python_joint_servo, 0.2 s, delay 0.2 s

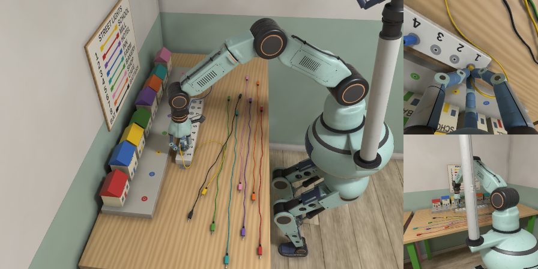R joints -16 41 77 -3 51 -73, 553 165 828, 1 1 -100, 0 100 1, 4, tips 0 -10 147, 8 5 147, -9 5 147. Torso joints 211. Base. Camera 329 1078 1790, 11 -71 -69, -99 -13 -2
arm.servo_j([-0.276, 0.718, 1.343, -0.054, 0.898, -1.271])
arm.gripper.move(0.004)
arm.move_thumb(0.000, -0.010, 0.147)
arm.move_index(0.008, 0.005, 0.147)
arm.move_middle(-0.009, 0.005, 0.147)
torso.move(0.211)
base.move(0.000, 0.000, 0.000)

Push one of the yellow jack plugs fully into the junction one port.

arm.servo_j([-0.276, 0.738, 1.331, -0.059, 0.897, -1.266])
arm.gripper.move(0.002)
arm.move_thumb(0.000, -0.009, 0.146)
arm.move_index(0.008, 0.004, 0.146)
arm.move_middle(-0.008, 0.004, 0.146)
